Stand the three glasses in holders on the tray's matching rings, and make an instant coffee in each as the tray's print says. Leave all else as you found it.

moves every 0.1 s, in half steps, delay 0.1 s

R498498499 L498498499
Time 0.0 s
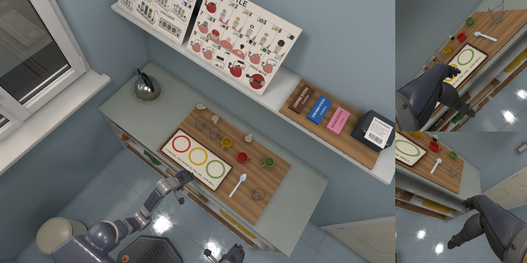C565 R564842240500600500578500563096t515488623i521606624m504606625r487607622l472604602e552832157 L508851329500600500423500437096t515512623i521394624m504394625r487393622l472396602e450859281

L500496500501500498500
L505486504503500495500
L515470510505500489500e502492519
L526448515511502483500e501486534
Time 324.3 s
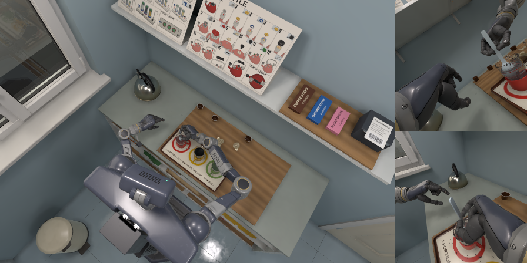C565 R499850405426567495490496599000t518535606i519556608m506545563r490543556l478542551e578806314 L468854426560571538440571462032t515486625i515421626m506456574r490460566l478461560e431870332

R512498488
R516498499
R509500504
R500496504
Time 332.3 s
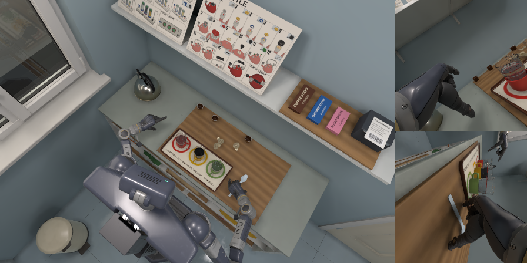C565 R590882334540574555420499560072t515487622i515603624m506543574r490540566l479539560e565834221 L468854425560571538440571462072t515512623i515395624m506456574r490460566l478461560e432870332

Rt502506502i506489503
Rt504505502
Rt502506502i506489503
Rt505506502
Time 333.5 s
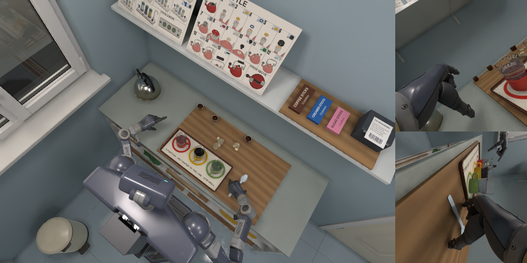C565 R590882334540573555420499560069t514489622i515602625m506543574r490540566l479539560e565834221 L468853425560571538440571462072t515512623i515395624m506456574r490460566l478461560e432870332

hold
hold
hold
hold
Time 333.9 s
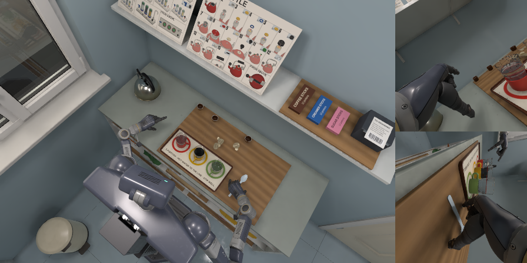C565 R590881334540573555420499560069t514489622i516602625m506543574r490540566l479539560e565834221 L468853425560571538440571462072t515512623i515395624m506456574r490460566l478461560e432870332

hold
hold
hold
Ri506491502
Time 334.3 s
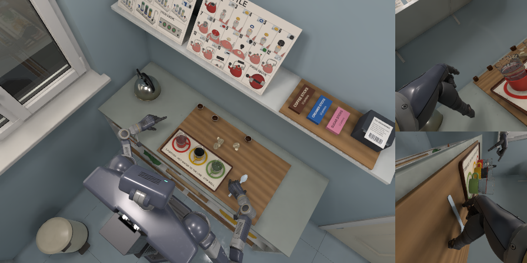C565 R590881334540573555420499560069t514489622i516602625m506543574r490540566l479539560e565834221 L468853425560571538440571462072t515512623i515395624m506456574r490460566l478461560e432870332

hold
hold
hold
Ri505489503
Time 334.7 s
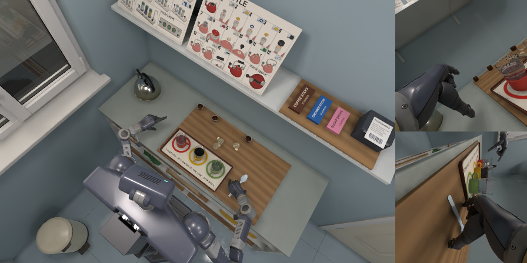C565 R590881334540573555420499560069t514489622i516602625m506543574r490540566l479539560e565834221 L468853425560571538440571462072t515512623i515395624m506456574r490460566l478461560e432870332

hold
hold
hold
hold
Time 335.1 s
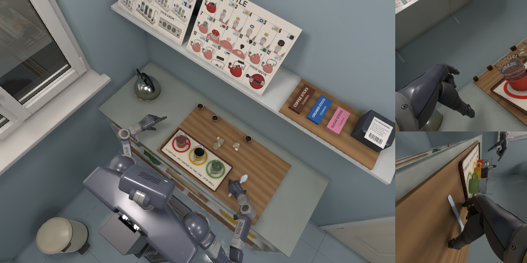C565 R590881334540573555420499560069t514489622i516602625m506543574r490540566l479539560e565834221 L468853425560571538440571462072t515512623i515395624m506456574r490460566l478461560e432870332

hold
R499502497
R500484496e511484496
R500458496e517470493
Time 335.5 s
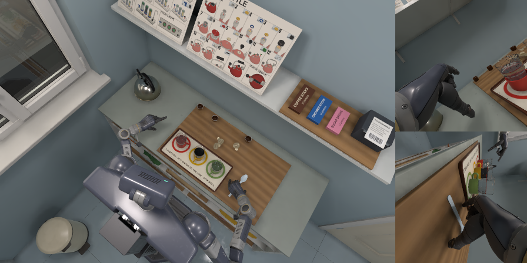C565 R590881334540574554420499560066t516491623i517600625m506543574r490540566l479539560e566834221 L468854425560571538440571462072t515512623i515395624m506456574r490460566l478461560e432870332

R499430497499502502500t498497501i499500500e520458490
R499414497497510514500t497496500i496511497e524452492
R503410495494520530500t497496500i496513497e527448495
R506418496493528541500i497510497e527448500
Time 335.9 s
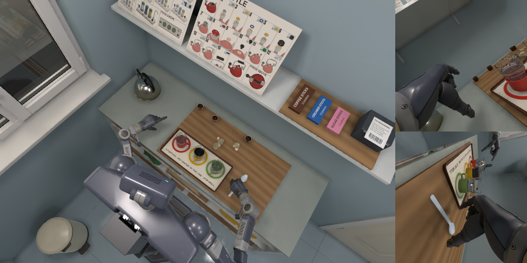C565 R591868333538577552422496563066t517489623i519595627m506543574r490540566l479539560e570825219 L468853425560571538440571462072t515512623i515395624m506456574r490460566l478461560e432870332

R506434496492530545500
R508444493491530547500
R508446493493532547500
R507448495493532547500e513464502
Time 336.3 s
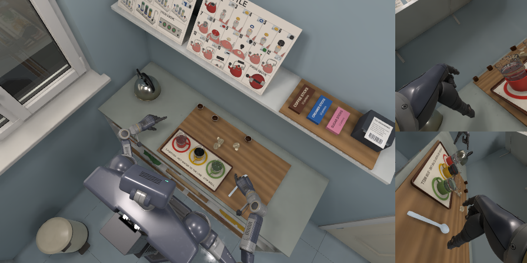C565 R592853331520590540442478579072t516488623i516605624m506543574r490540566l479539560e575815219 L468853425560571538440571462072t515512623i515395624m506456574r490460566l478461560e432870332

R508448493493532547500e510460498
R510448494493532547500e509460500
R510450494491532547500
R508450493491532547500
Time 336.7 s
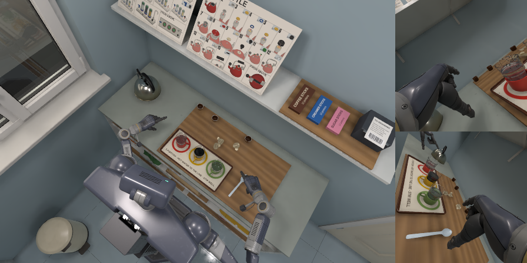C565 R593841330495594532474467591072t516488623i516605624m506543574r490540566l479539560e577806219 L468853425560571538440571462072t515512623i515395624m506456574r490460566l478461560e432869332

R506450492493532547500
R509450491493532547500e500462496
R509450491491530547500e500456496
R507454490492528545500
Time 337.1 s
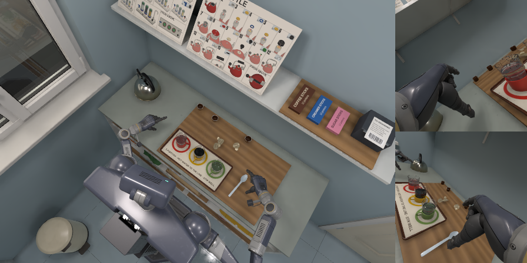C565 R594830328468590531509471595072t516488623i516605624m506543574r490540566l479539560e577798218 L468853425560571538440571462072t515512623i515395624m506456574r490460566l478461560e432870332

R504460491493526541500
R503468493493522532500e497496496
R502476496496516522500e497504496
R501486498497510514500e500502500
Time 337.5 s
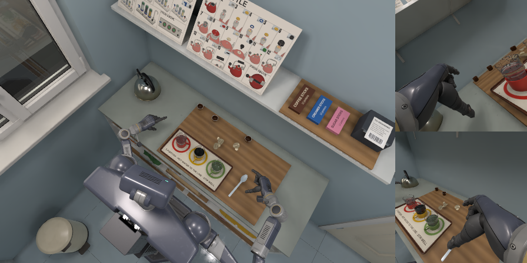C565 R595820327448579534535483592072t516488623i516605624m506543574r490540566l479539560e577793217 L468853425560571538440571462072t515512623i515395624m506456574r490460566l478461560e432869332

R499492497
hold
hold
hold
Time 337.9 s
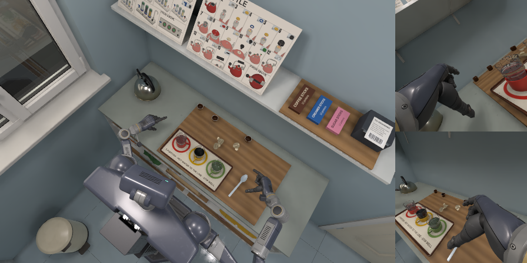C565 R595818326445575536540487591072t516488623i516605624m506543574r490540566l479539560e576793217 L468853425560571538440571462072t515512623i515395624m506456574r490460566l478461560e432870332

hold
hold
R496500500 L496500500
hold
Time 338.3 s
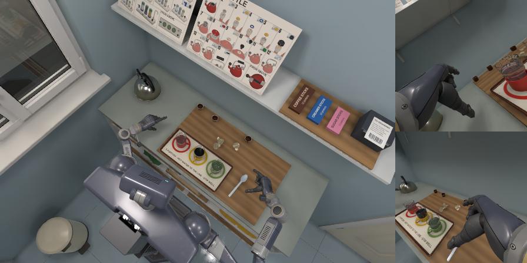C565 R595818326445575536540487591072t516488623i516605624m506543574r490540566l479539560e576793217 L468853425559571538440571462072t515512623i515395624m506456574r490460566l478461560e432870332

hold
hold
hold
hold
